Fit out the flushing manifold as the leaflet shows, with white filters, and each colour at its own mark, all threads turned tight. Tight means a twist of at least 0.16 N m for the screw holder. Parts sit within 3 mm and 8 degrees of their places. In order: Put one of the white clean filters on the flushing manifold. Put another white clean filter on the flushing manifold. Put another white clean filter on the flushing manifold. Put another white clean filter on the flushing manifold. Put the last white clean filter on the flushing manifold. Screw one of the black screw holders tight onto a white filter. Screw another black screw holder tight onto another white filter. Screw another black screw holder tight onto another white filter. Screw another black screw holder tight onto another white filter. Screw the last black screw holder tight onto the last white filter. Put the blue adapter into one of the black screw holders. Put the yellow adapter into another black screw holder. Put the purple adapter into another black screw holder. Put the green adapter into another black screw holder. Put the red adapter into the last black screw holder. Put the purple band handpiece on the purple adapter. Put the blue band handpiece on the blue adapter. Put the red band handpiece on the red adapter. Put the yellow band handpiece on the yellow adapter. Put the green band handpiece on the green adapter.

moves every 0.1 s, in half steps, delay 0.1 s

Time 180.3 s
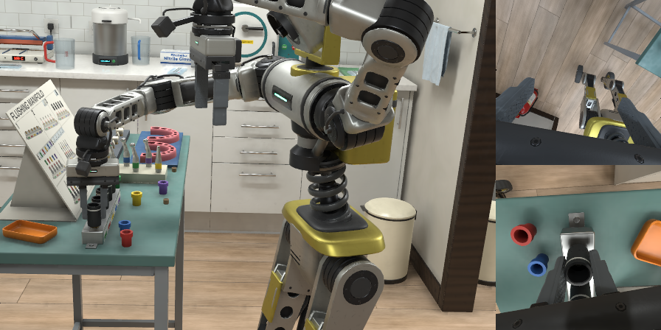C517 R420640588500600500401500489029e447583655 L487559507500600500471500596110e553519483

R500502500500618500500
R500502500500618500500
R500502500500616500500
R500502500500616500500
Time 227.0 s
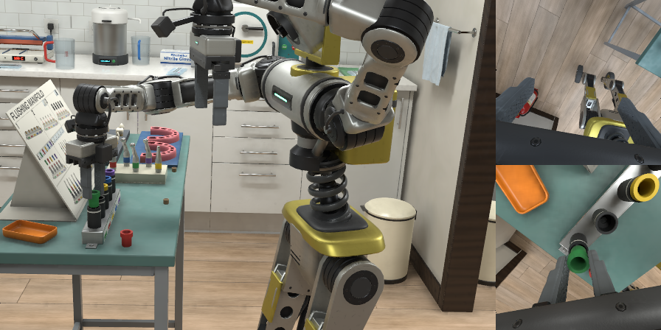C517 R420627589500600500553500585026e447584654 L487559507500600500471500596110e553519483

R500510500
R500508500
hold
R500500500
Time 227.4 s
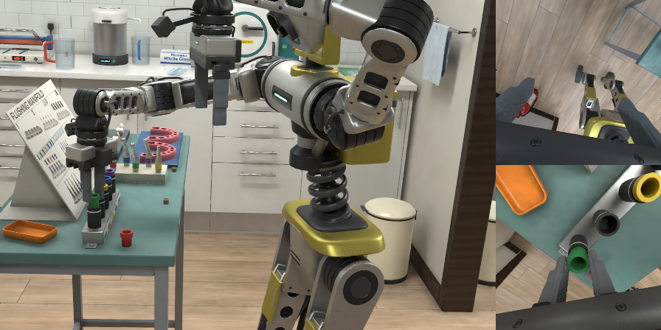C517 R420629589500600500553500585026e447585654 L487559507500600500471500596110e553519483

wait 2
R500506500
R500514500
R500518500
R500516500
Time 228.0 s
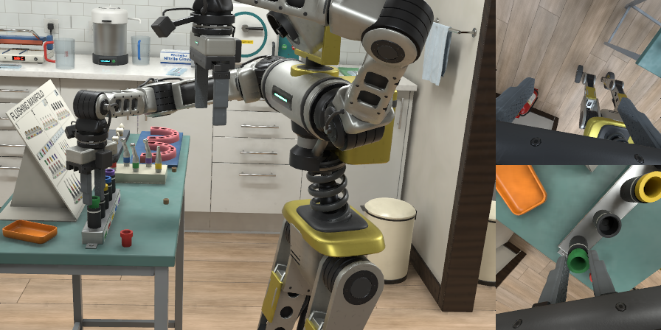C517 R420631589500600500553500585026e448585654 L487559507500600500471500596110e553519483

R500510500
R500506500
R500504500
R500502500500498500513
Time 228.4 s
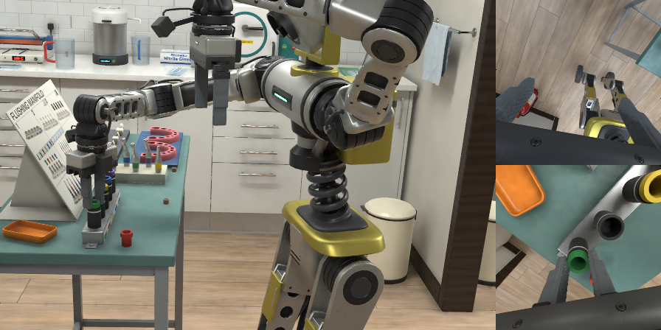C517 R420633589500600500553500585026e448586655 L487559507500600500471500596110e553519483

hold
hold
hold
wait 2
R501486498
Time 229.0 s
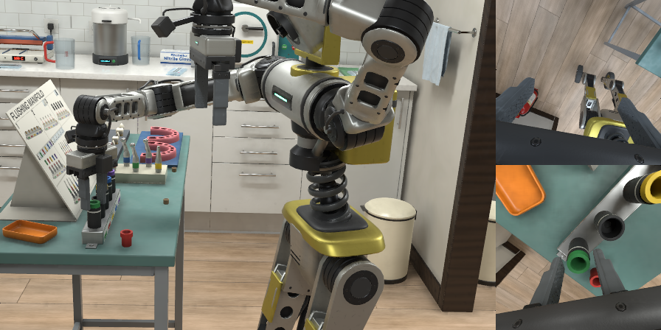C517 R420633589500600500552500585039e448586655 L487559507500600500471500596110e553519483

R504472498
R522476493
R540488487
R560508481
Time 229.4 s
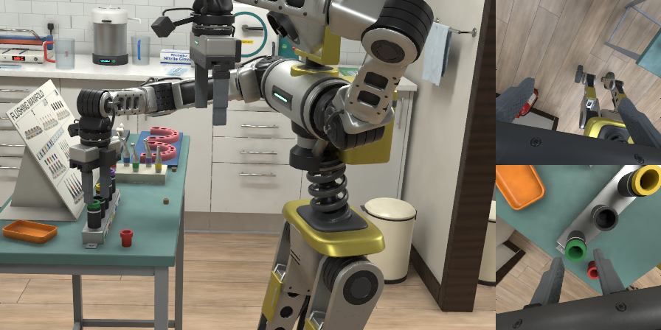C517 R423629587500600500552500585039e448585654 L487559507500600500471500596110e553519483

R571526477
R567544479
R551552484
R529546491
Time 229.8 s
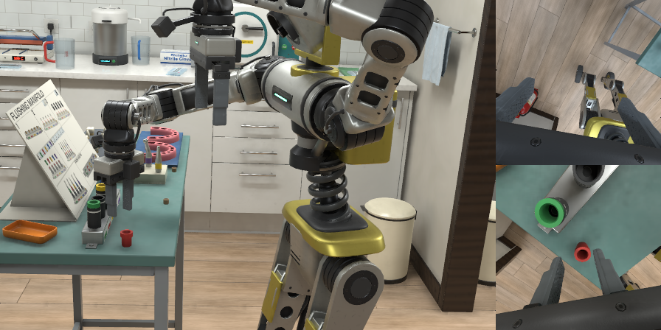C517 R437636583499600500552500585039e449589653 L487559507500600500471500596110e553519483

R510534498
R500518500
hold
hold
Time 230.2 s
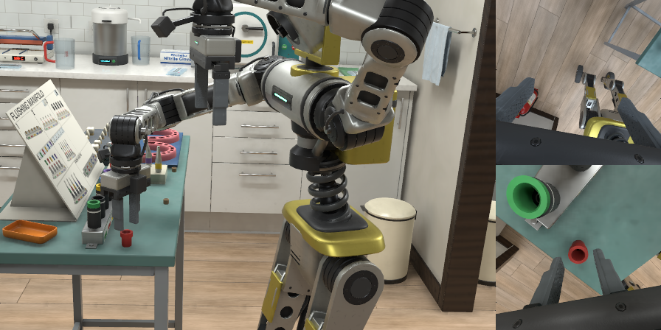C517 R439642582500600500552500585039e450593653 L487559507500600500471500596110e553519483

R500500500
R500502500
R500514500
R501526498
R501526498
R500520500
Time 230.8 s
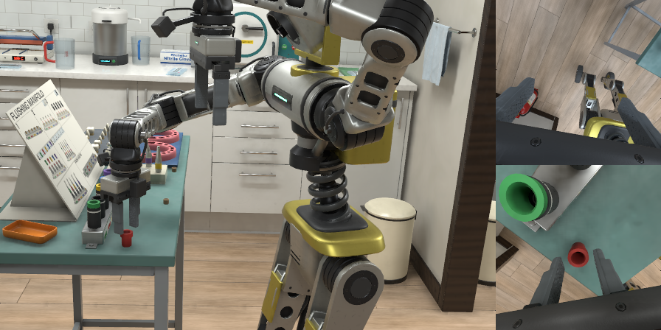C517 R439645582500600500552500585039e450595653 L487559507500600500471500596110e553519483

R500510500500502500500
hold
R500500500
R500500500500500500461
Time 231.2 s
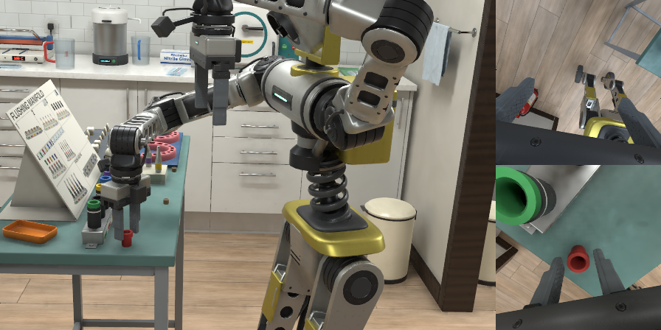C517 R439647582500600500553500585039e451596653 L487559507500600500471500596110e553519483

hold
hold
hold
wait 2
R499478502
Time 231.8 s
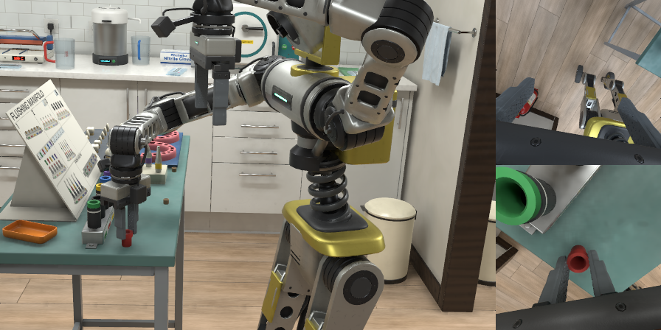C517 R439648582500600500553500585026e451596653 L487559507500600500471500596110e553519483

R495456506
R484436515
R473424524
R463422536
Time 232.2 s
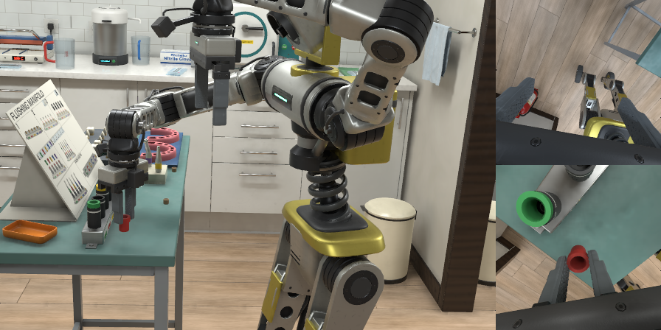C517 R437637584500600500553500585026e450592654 L487559507500600500471500596110e553519483

R455432548e491452535
R447444554e494446543
R443456556
R449478551
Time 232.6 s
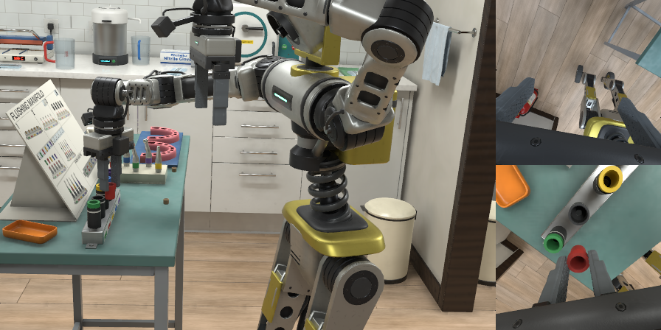C517 R426623595500600500553500585026e448582662 L487559507500600500471500596110e553519483

R459502541
R475520523
R492528509
R499520502
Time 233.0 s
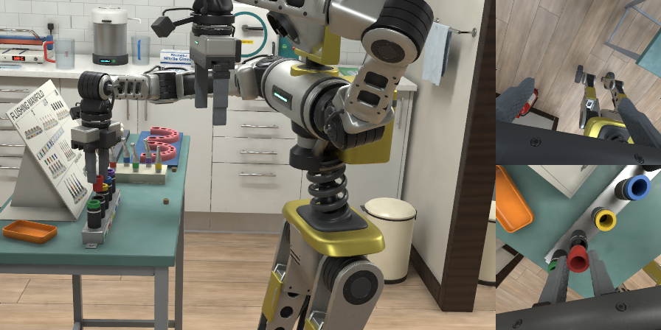C517 R419624602500600500553500585026e449580667 L486559507500600500471500596110e553519483

hold
hold
hold
R503504500
R503510500
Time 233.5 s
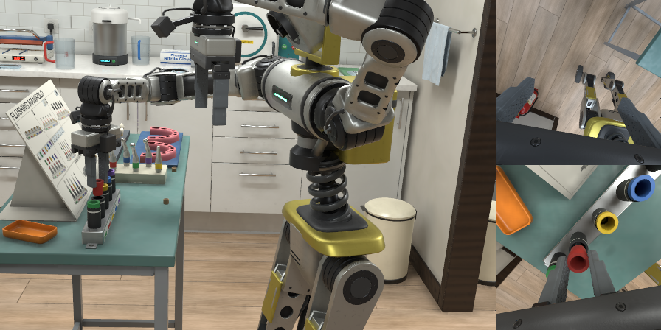C517 R419626602500600500553500585026e449581667 L487559507500600500471500596110e553519483

R500512500
R500510500
R500510500
R500510500
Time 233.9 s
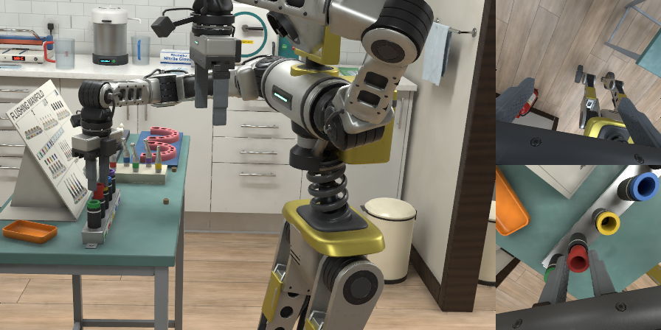C517 R420628602500600500553500585026e449582667 L487559507500600500471500596110e553519483

hold
R500510500
hold
hold
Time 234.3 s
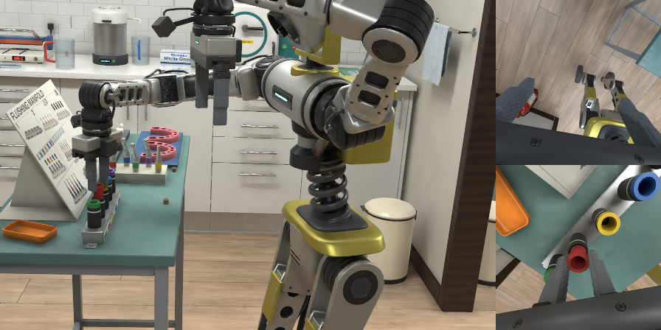C517 R420628602500600500553500585026e449582667 L487559507500600500471500596110e553519483

R500504500
R500500500
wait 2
R500504500
R500508500
hold
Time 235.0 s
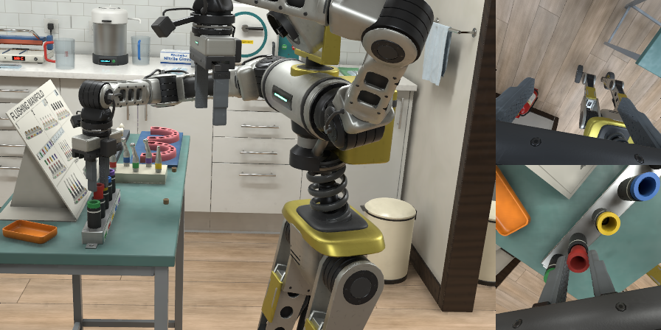C517 R420628602500600500553500585026e449582667 L487559507500600500471500596110e553519483

hold
R498504499
R497500500
hold
hold
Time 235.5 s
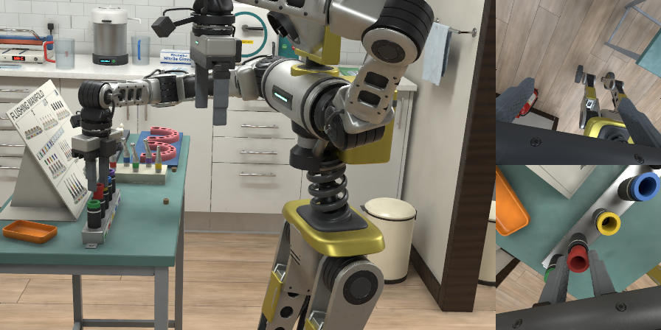C517 R419628602500600500553500585026e449582667 L487559507500600500471500596110e553519483

R500504500
R501508498
hold
R500502500
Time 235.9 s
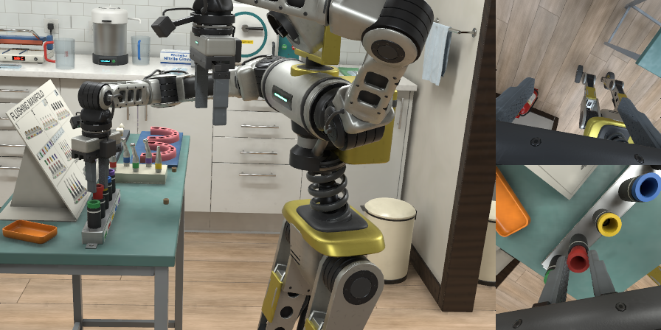C517 R419629602500600500553500585026e449582667 L487559507500600500471500596110e553519483

hold
hold
R500508500
R500514500
R500516500
